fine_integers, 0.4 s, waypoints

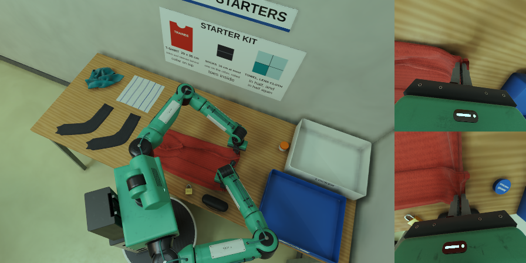R 468 52 888, 8 -4 -100, 79 -60 9, 6. L 615 235 887, 8 -7 -99, 79 -61 11, 4. Base. Camera 155 -293 2303, 16 45 -88, 95 -30 3
46764,5249,88813,27508,13611,767,613,61541,23470,88713,27278,13384,654,375,0,0,0

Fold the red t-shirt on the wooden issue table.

46313,5531,90196,27232,13465,962,548,61177,23803,90099,27079,13289,789,0,-6,5,3
